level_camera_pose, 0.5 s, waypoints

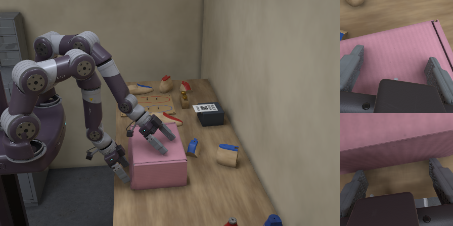R -175 921 1218, 46 89 6, 13 0 -99, 94. L -6 813 1258, 70 68 -22, -30 0 -95, 94. Base. Camera 949, 0 47 88, 100 0 0
R456730555546589506513500401094 L498703564570568478470500405094 B500500500

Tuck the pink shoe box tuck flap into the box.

R460730555546589506513500401094 L497708565567571479470501405094
